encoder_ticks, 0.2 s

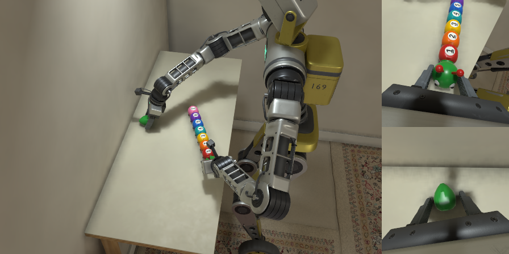R joints 54 10 -78 60 -138 59 41, 560 -33 760, 36 9 -93, 25 -97 0, 66. L joints 1 67 -60 121 -134 20 -17, 252 154 764, 27 -61 -74, -92 -40 0, 55. Torso joints 448. Base. Camera 180 1029 1898, 12 -68 -73, -98 -18 0
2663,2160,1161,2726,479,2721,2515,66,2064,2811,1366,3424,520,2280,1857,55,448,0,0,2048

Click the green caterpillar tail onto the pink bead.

2663,2161,1162,2727,478,2722,2516,66,2064,2811,1366,3424,521,2280,1856,42,448,0,0,2048
